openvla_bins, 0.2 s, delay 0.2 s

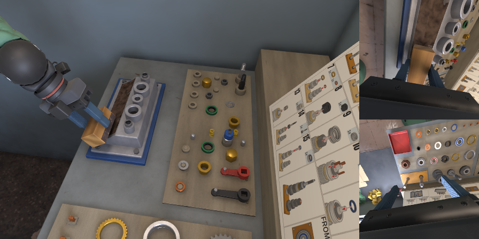R -95 289 11, -2 65 76, 6 -75 65, 110. L -201 13 679, 54 61 58, 83 -28 -48, 43. Base. Camera 601, 2 -65 -76

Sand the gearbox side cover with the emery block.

127 128 128 128 128 128 255 129 130 129 128 128 128 77 128 128 128
